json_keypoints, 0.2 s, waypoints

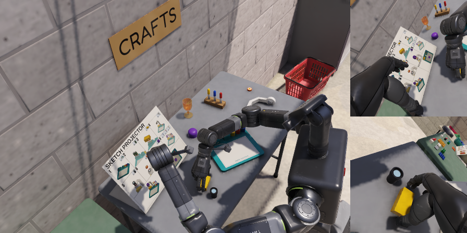R 471 71 34, 0 0 -100, -6 100 0, 84, tips 15 -2 124, 23 97 126, 6 97 125, -10 41 66, -21 39 60. L 564 230 313, 0 0 -100, -64 77 0, 96, tips 15 12 123, 21 -106 124, 4 -106 125, -13 -107 122, -28 -104 102. Base. Camera 142 800 1277, 37 -61 -70, -90 -42 -10
{"right": {"points": [471.0, 71.0, 154.4, 473.8, 18.9, 34.4, 468.0, 123.0, 34.4], "thumb": [15.2, -2.4, 124.3], "index": [23.5, 97.4, 125.7], "middle": [6.5, 96.5, 125.4], "ring": [-9.9, 40.6, 66.0], "little": [-21.0, 39.3, 59.8]}, "left": {"points": [563.9, 230.6, 433.2, 526.4, 274.6, 313.1, 600.9, 185.8, 313.3], "thumb": [15.1, 12.0, 123.1], "index": [21.1, -105.7, 124.2], "middle": [4.0, -106.2, 125.3], "ring": [-12.5, -106.9, 121.6], "little": [-28.1, -104.4, 102.2]}, "base": [0.0, 0.0, 0.000]}

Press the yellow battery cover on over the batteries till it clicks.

{"right": {"points": [472.2, 70.9, 143.2, 474.9, 23.0, 23.2, 469.6, 118.8, 23.2], "thumb": [15.2, 2.6, 124.3], "index": [23.5, 94.0, 125.8], "middle": [6.5, 91.5, 125.4], "ring": [-9.9, 40.6, 65.9], "little": [-21.1, 39.3, 59.5]}, "left": {"points": [563.9, 230.7, 433.3, 526.4, 274.7, 313.2, 600.9, 185.8, 313.4]}}
